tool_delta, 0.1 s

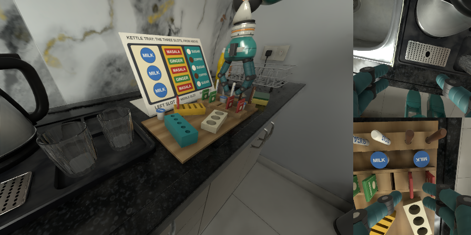R 195 117 402, 5 100 -5, 64 -7 -76, 30, tips 0 -24 146, 12 23 147, -12 23 147. L -350 -5 20, 0 100 1, 66 -1 75, 70, tips 0 44 146, 12 -42 147, -12 -42 147. Base. Head -38 30. Camera 213, 0 50 87, 100 0 0

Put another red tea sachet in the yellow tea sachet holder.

R500501501500500500501t500500500i500500500m500500500 L500500500500500500501t500500500i500500500m500500500 B500500500 E500500
